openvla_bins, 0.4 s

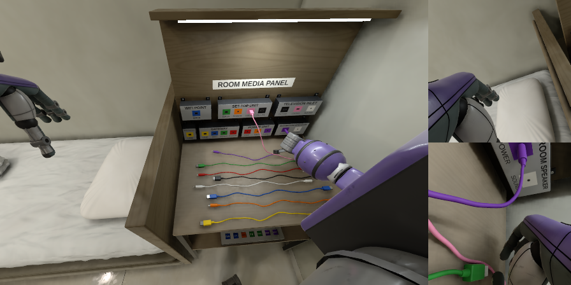R 463 77 707, 59 72 36, 47 -67 58, 10, tips 18 29 106, 17 65 108, 6 43 74, -10 41 66. L -321 -23 288, 0 70 72, 45 64 -62, 96, tips 15 12 123, 21 -106 124, 4 -106 125, -13 -107 122. Base. Head -27 46. Camera 1377, 0 -70 -72

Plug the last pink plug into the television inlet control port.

139 141 137 128 128 128 10 129 133 127 129 123 126 128 128 126 128 128 127 128 128 128 128 128 128 255 128 128 128 128 128 128 128 128 128 128 128 128 128 128 128 128 128
